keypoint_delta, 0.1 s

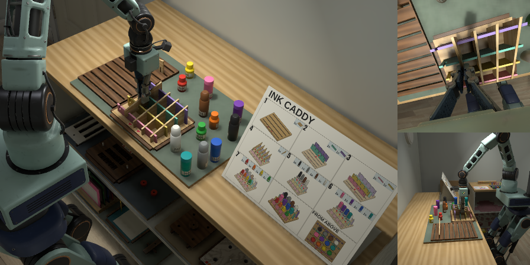R -123 1024 1155, 0 100 0, 69 0 -73, 4. Base. Camera 1910, 4 71 70, 100 -5 0

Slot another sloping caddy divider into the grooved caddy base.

R500510500503500497497500503 B500500500
